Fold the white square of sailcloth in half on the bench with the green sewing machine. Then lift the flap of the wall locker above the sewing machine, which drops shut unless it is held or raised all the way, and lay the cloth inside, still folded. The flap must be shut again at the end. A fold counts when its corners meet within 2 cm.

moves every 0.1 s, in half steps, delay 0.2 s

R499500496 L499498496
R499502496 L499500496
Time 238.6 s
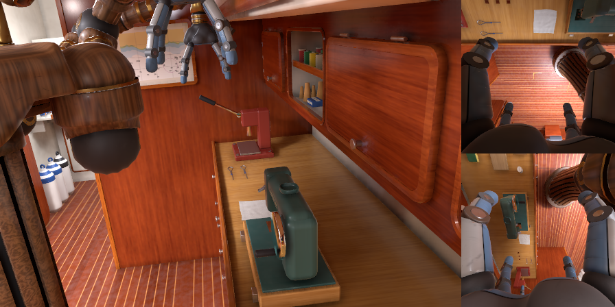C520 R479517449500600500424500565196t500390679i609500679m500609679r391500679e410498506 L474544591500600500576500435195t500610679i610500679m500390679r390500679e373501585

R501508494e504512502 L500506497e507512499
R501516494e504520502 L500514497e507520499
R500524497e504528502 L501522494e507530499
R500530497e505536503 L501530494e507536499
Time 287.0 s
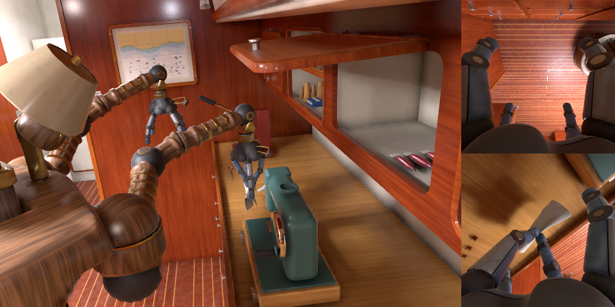C520 R507654582500600500400500498000t500489682i616500677m500506682r372500672e426602519 L416619658500600500576500435195t500610679i610500679m500390679r390500679e341582592

hold
hold
hold
hold
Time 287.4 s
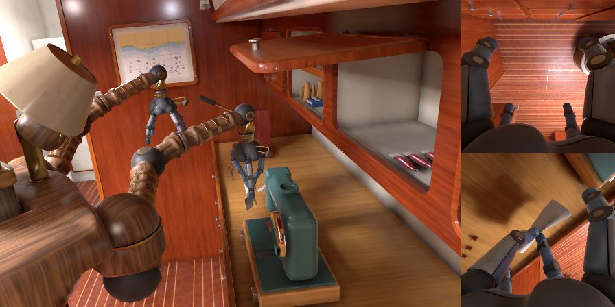C520 R507654582500600500400500498000t500489682i616500677m500506682r372500672e426602519 L416619658500600500576500435195t500610679i610500679m500390679r390500679e341582592

hold
hold
hold
hold
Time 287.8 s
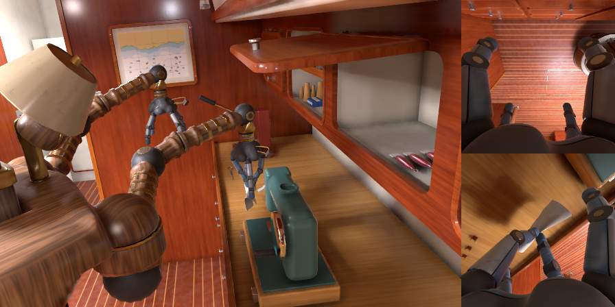C520 R507654582500600500400500498000t500489682i616500677m500506682r372500672e426602519 L416619658500600500576500435195t500610679i610500679m500390679r390500679e341582592

hold
hold
hold
hold
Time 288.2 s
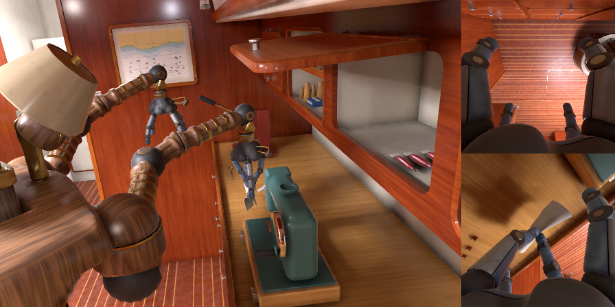C520 R507654582500600500400500498000t500489682i616500677m500506682r372500672e426602519 L416619658500600500576500435195t500610679i610500679m500390679r390500679e341582592

hold
hold
hold
hold
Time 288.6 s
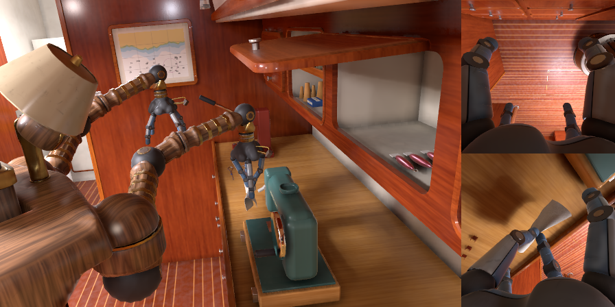C520 R507654582500600500400500498000t500489682i616500677m500506682r372500672e426602519 L416619658500600500576500435195t500610679i610500679m500390679r390500679e341582592

hold
hold
hold
hold
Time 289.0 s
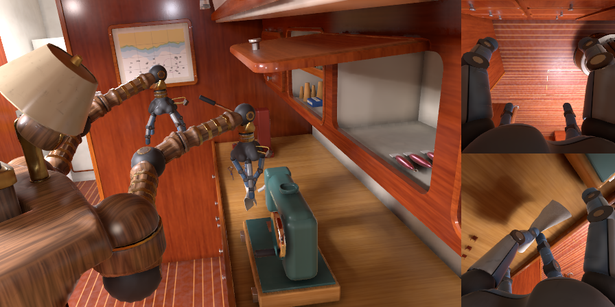C520 R507654582500600500400500498000t500489682i616500677m500506682r372500672e426602519 L416619658500600500576500435195t500610679i610500679m500390679r390500679e341582592

hold
hold
hold
hold
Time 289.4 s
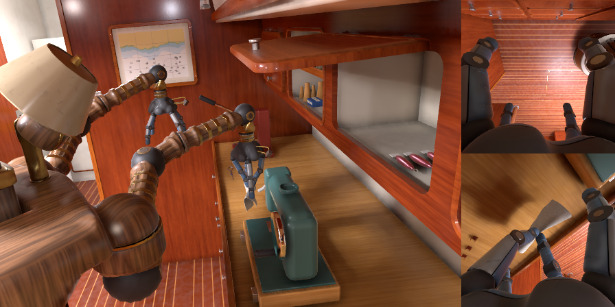C520 R507654582500600500400500498000t500489682i616500677m500506682r372500672e426602519 L416619658500600500576500435195t500610679i610500679m500390679r390500679e341582592

hold
hold
hold
hold
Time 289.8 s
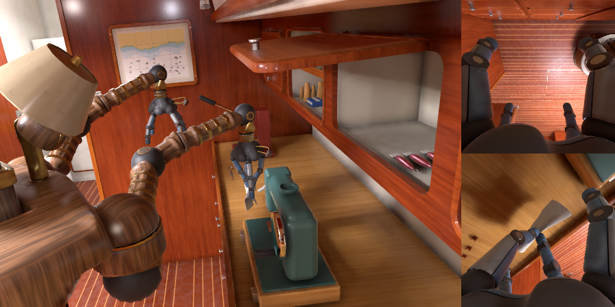C520 R507654582500600500400500498000t500489682i616500677m500506682r372500672e426602519 L416619658500600500576500435195t500610679i610500679m500390679r390500679e341582592

R499478493500500497500
R499454488501498492500
R499426483502496486500e486484496
R500408480500496484500e487478493
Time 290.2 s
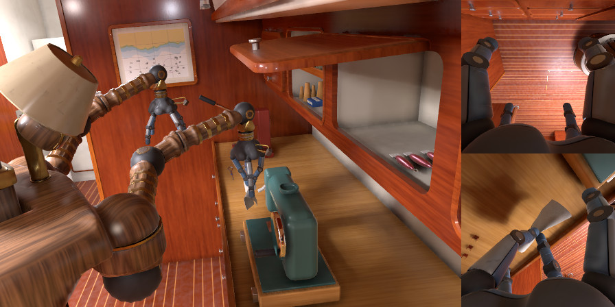C520 R507649581503600500400503497000t500489682i616500677m500506682r372500672e424600519 L416619658500600500576500435195t500610679i610500679m500390679r390500679e341582592

R498398478499498483500
R499396476501498482500
R502396473502496480500
R502396468501496479500
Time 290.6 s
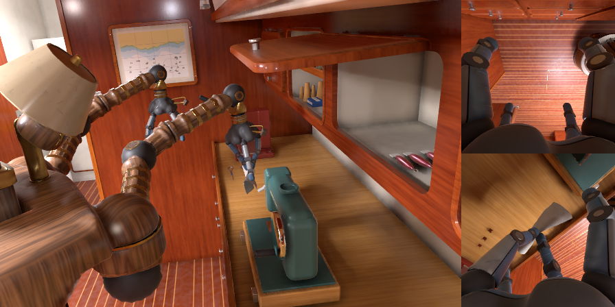C520 R508625577517598502402518494000t500489682i616500677m500506682r372500672e418593516 L416619658500600499576500435195t500610679i610500679m500390679r390500679e341582592

R505400458500498477500
R509404450500498474500
R513412442501498472500
R514416433501500472500
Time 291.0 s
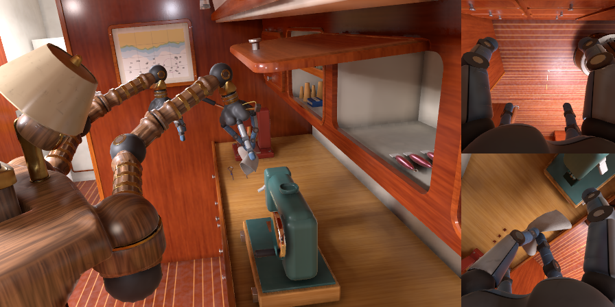C520 R509606569532595503406533493000t500489682i616500677m499506682r372500672e411587513 L416619658500600499576500435195t500610679i610500679m500390679r390500679e342582592

R516422426501500469500
R519432421501500469500
R521436417501502469500
R522438414501502469500
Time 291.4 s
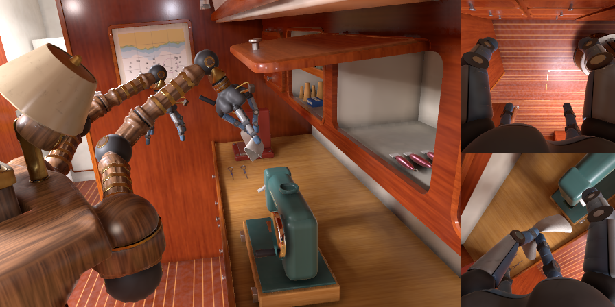C520 R514589554553585506416553493000t500489682i616500677m499506682r372500672e401588510 L416619658500600499576500435195t500610679i610500679m500390679r390500679e342582592

R523438413501500469500
R524440410500502467500e477532500
R523442413500502467500e481534502
R526442413500502467500
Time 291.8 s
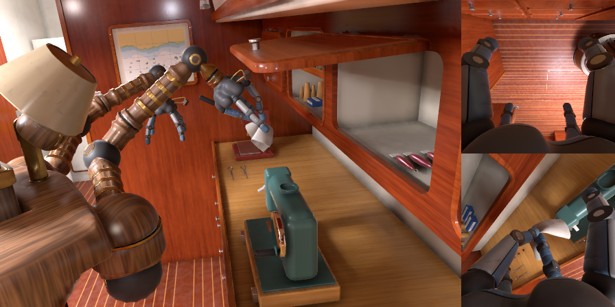C520 R520573534573568507432573495000t500489682i616500677m498506682r372500672e393592508 L416619658500600499576500435195t500610679i610500679m500390679r390500679e342582592

R530444412501502469500
R535450412501502469500
R541458409502502470500
R549466410502500473500
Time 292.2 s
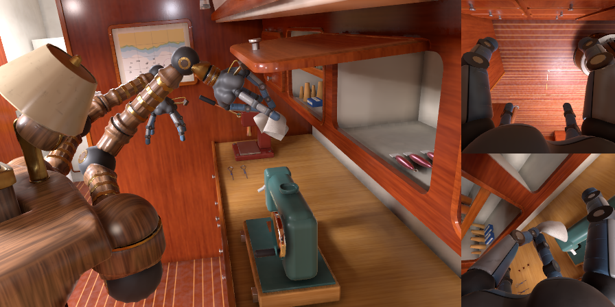C520 R526562517585552508448585496000t500489682i616500677m498506682r372500672e390595507 L416619658500600499576500435195t500610679i610500679m500390679r390500679e342582592

R559474410501502476500
R566484412501502479500
R568492416501502482500
R571498416500502484500e540476509
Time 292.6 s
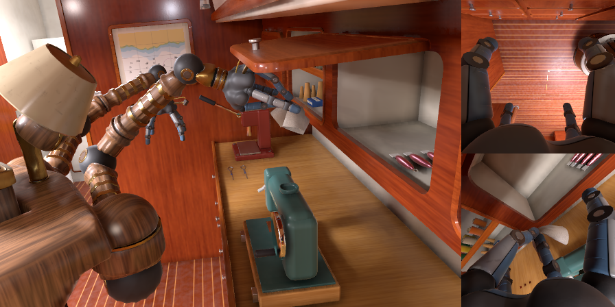C520 R541555497593535508465594497000t500489682i616500677m498506682r372500672e392592507 L416619658500600500576500435195t500610679i610500679m500390679r390500679e342582592

R575500421502500486500e549472510
R582500426502500486500
R590502440501500489500
R598504453501502492500
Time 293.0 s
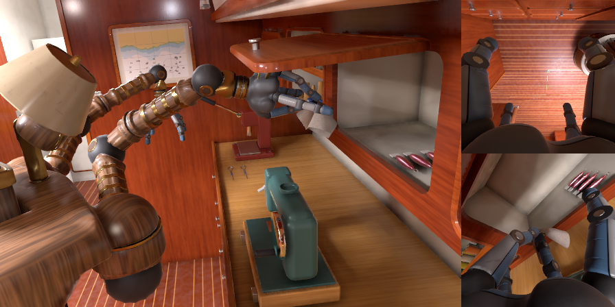C520 R558555481596526508475597497000t500489682i616500677m498506682r372500672e402584508 L415619658500600500576500435195t500610679i610500679m500390679r390500679e342582592

R602504471
R604504487
R606504498501498502500
R608504504500498503500
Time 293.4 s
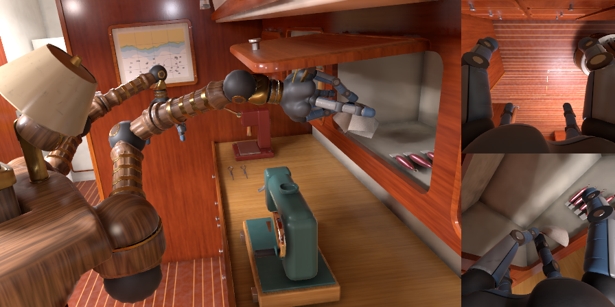C520 R580556476597524507476597498000t500489682i616500677m498506682r372500672e421576510 L416619658500600500576500435195t500610679i610500679m500390679r390500679e342582592

R608504504500500503500e621520514
R607506507501500504500e640556522
R609510509501498504500e630544507
R607510507501498504500
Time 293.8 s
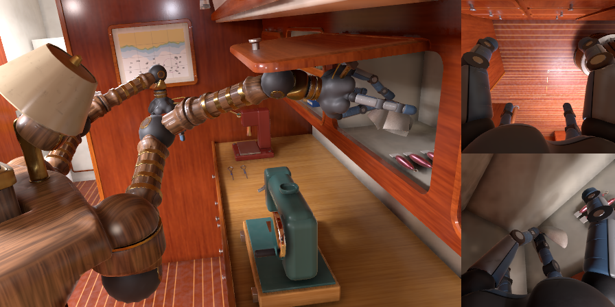C520 R601556477596527507473596497000t500489682i616500677m498506682r372500672e447578512 L416619658500600500576500435195t500610679i610500679m500390679r390500679e341582592

R598510505501498504500
R581514503501498507500e588514482
R541530501501498514500e563530493
R500544500500498520500e530520499
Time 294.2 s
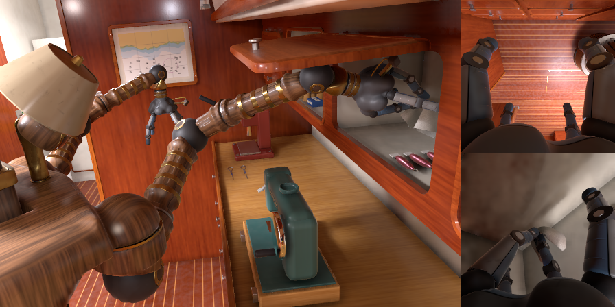C520 R623560479594533507467594497000t500489682i616500677m498506682r372500672e468580509 L416619658500600500576500435195t500610679i610500679m500390679r390500679e341582592

R473538498499500518500
R461528495500500516500
R459524494500500516500
R461522492498500514500
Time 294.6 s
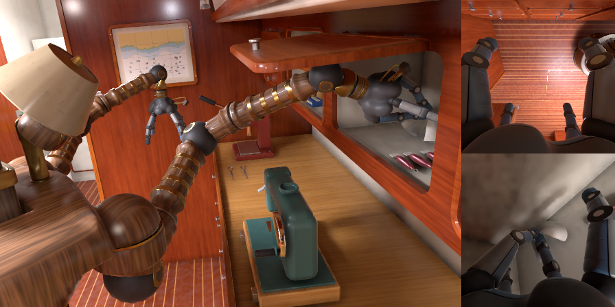C520 R618567479590544507456590496000t500489682i616500677m498506682r372500672e468581509 L416619658500600500576500435195t500610679i610500679m500390679r390500679e341582592

R462520494498500514500
R462516494500500516500
R462512494500500516500
R464510493500500513500
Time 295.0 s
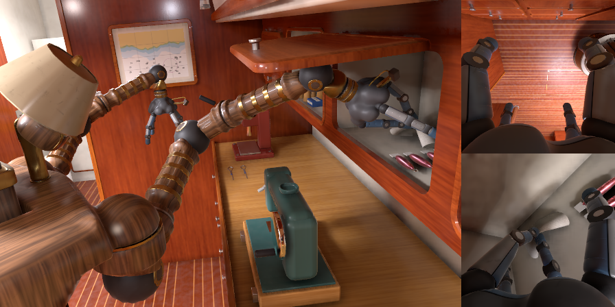C520 R609572478585553507447585496000t500489682i616500677m498506682r372500672e463580510 L416619658500600500576500435195t500610679i610500679m500390679r390500679e341582592

R468510492499500511500
R473508495500500510500
R485504497
R496502495500500503500
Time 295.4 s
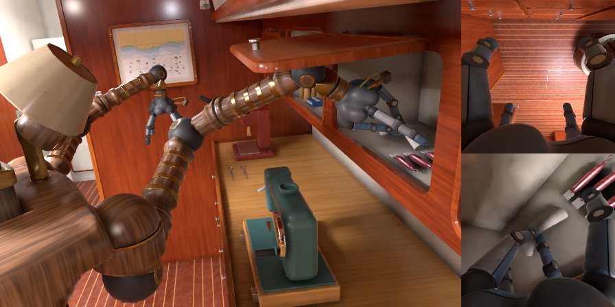C520 R602574478580559507441581495000t500489682i616500677m498506682r372500672e460578510 L415619658500600500576500435195t500610679i610500679m500390679r390500679e341582592

hold
hold
hold
hold
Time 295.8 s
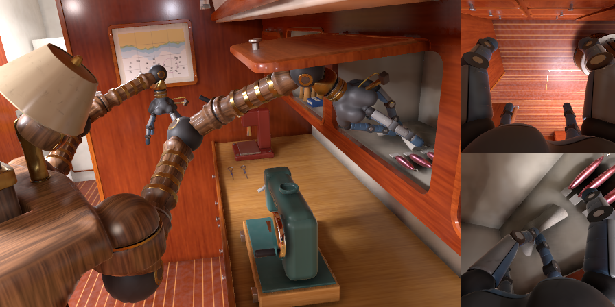C520 R601575478580560507440580495000t500489682i616500677m498506682r372500672e459578510 L416619658500600500576500435195t500610679i610500679m500390679r390500679e341582592

Rt500534476i501500499m502454465r498500498
Rt500519485i512500494m502475483r495500496
Rt500497496i517500491m502501494r485500489
Rt500488498i522500486m502514498
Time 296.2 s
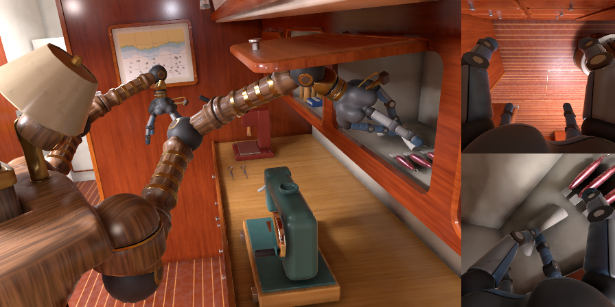C520 R601575478580560507440580495000t500489681i618500676m498507682r374500673e459578510 L416619658500600500576500435195t500610679i610500679m500390679r390500679e341582592

Rt500487499i517500488m503523500r487500490
Ri514500489m502519499r495500496
Rt500497500m500507499r495500496
Rm500499499
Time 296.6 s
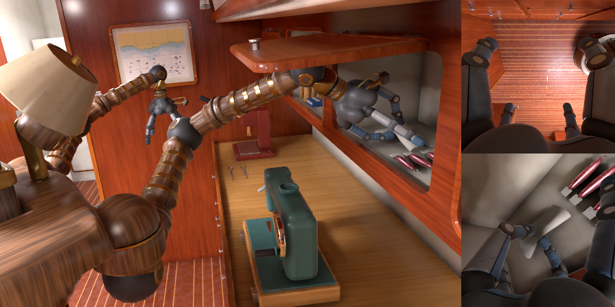C520 R601575478580560507440580495028t500476679i642500661m500524680r361500664e460578510 L416619658500600500576500435195t500610679i610500679m500390679r390500679e341582592

Rt500501500r495500496
Rt500501500r496500496
hold
hold
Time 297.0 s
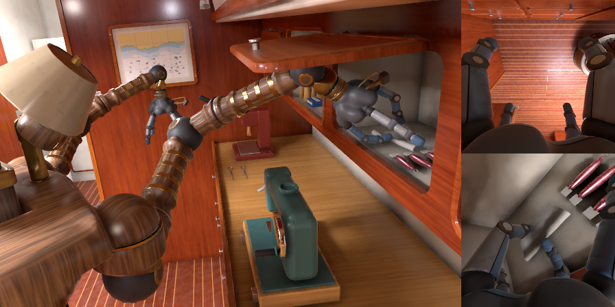C520 R601575478580560507440580495027t500477679i645500658m500523679r356500659e460578510 L416619658500600500576500435195t500610679i610500679m500390679r390500679e341582592

hold
hold
R499500496
hold
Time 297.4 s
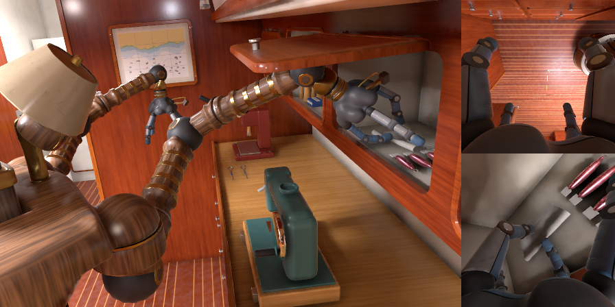C520 R601575478580560507440580495027t500477679i645500658m500523679r354500658e460578510 L416619658500600500576500435195t500610679i610500679m500390679r390500679e341582592

hold
R489492496500500497500
R477484493501500494500
R467478493501500492500
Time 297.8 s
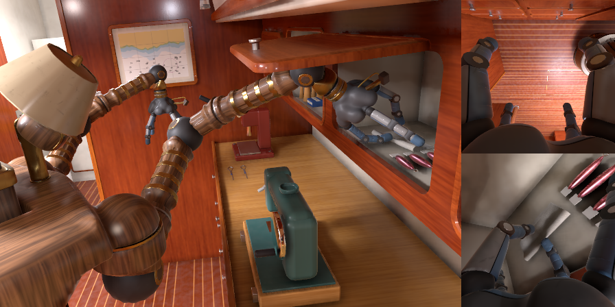C520 R600574478580560507441580495027t500477679i645500658m500523679r354500658e458578510 L416619658500600500576500435195t500610679i610500679m500390679r390500679e341582592

R461474495501500489500
R450472491500500487500
R437474491502500486500
R424474491502500486500
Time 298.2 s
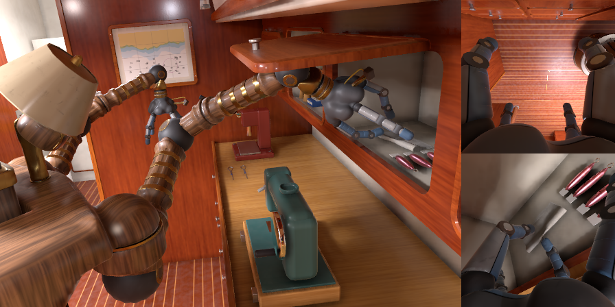C520 R590568477585551507449586495027t500477679i645500658m500523679r354500658e449579512 L416619658500600499576500435195t500610679i610500679m500390679r390500679e341582592

R419474490500502484500
R421476491500502484500
R430480492500500487500
R450484491501500492500
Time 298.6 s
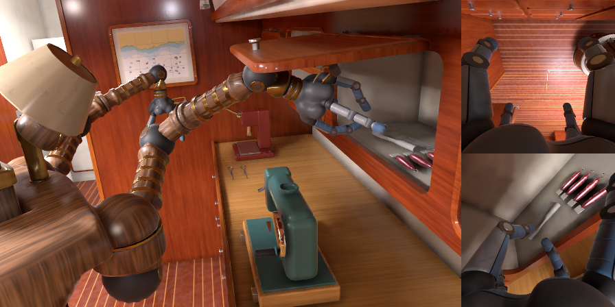C520 R572562476591541508459591496027t500477679i646500658m500523679r354500658e433584515 L415619658500600499576500435195t500610679i610500679m500390679r390500679e342582592

R468490492501502494500
R486496496
R498498497500500500500
hold
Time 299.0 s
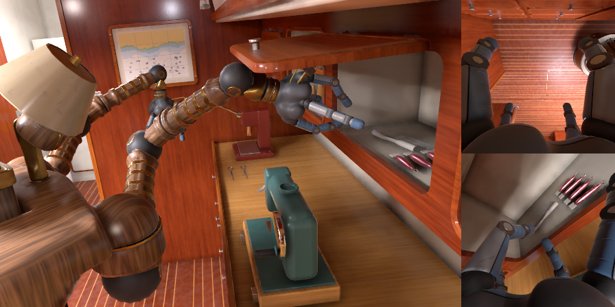C520 R566560475593537507463593497027t500477679i646500658m500523679r354500657e426587515 L416619658500600500576500435195t500610679i610500679m500390679r390500679e342582592

hold
R499500496t500501500i501500498m500507500r500500499
Ri492500506r509500507
Ri485500511m500517506r515500511
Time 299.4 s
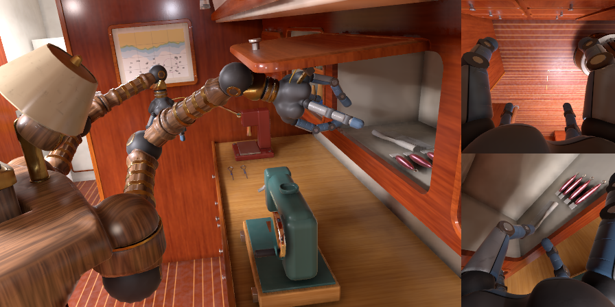C520 R566560475592537508463593497027t500477679i645500658m500524679r355500658e426587515 L416619658500600500576500435195t500610679i610500679m500390679r390500679e342582592

Ri485500511m500517505r515500511
Ri484500510m500517505r516500510
Ri484500509m500517503r516500509
Ri484500508m500517503r516500508
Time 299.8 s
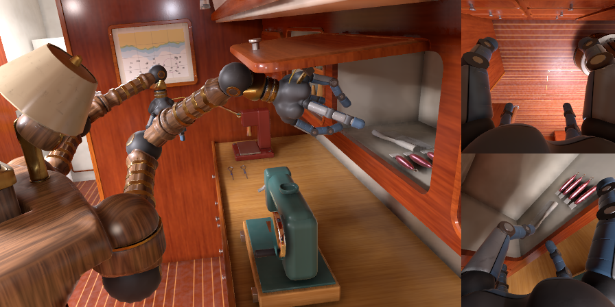C520 R566560475592537508463593497045t500478679i629500669m500543684r371500669e426587515 L416619658500600500576500435195t500610679i610500679m500390679r390500679e342582592

Ri483500507m500518502r517500507
Ri483500507m500518501r517500507
Ri483500506m500518500r517500506
Ri483500505m500518499r517500505
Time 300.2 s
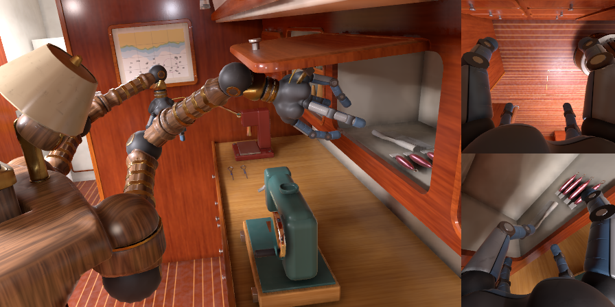C520 R566560475592537508463593497069t500478679i606500680m500567687r394500680e426587515 L416619658500600500576500435195t500610679i610500679m500390679r390500679e342582592

Ri482500504m500518498r518500504
Ri482500503m500518498r518500503e508510504
Ri482500502m500518497r518500502e520524510
Ri482500501m500518496r518500501e534536514
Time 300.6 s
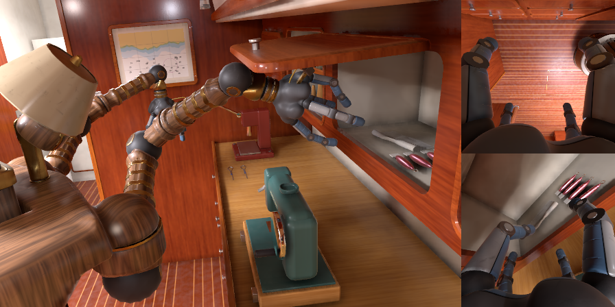C520 R566560475592537507463593497089t500478679i587500684m500586686r413500685e426588515 L416619658500600500576500435195t500610679i610500679m500390679r390500679e342582592

Ri482500501m500516495r518500501e540540515
R498498494i482500500m500514495r518500500e534534511
R479498493i482500499m500512495r518500499e492514503
R455496492500500497500i483500498m500511495r517500498e459508499
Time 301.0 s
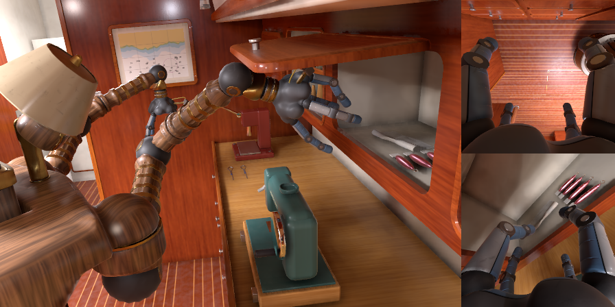C520 R566560475592537507463593497109t500478679i565500686m500606681r435500686e433594518 L416619658500600500576500435195t500610679i610500679m500390679r390500679e342582592

R426492487501500494500i483500497m500508496r517500497
R406492485501500494500i483500496r517500496
R399492485502500496500i483500496r515500496
R398492484502500496500i488500496r512500496
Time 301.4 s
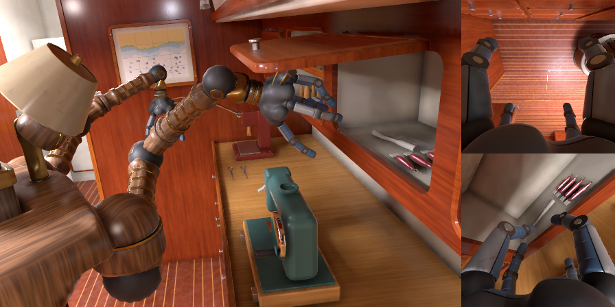C520 R551559473594534508466594497120t500478679i544500683m500617676r456500683e421597518 L415619658500600500576500435195t500610679i610500679m500390679r390500679e341582592

R395490483501502494500 L502498496
R395490483499502496500
R395490483499500496500e439542487
R396486480501500494500
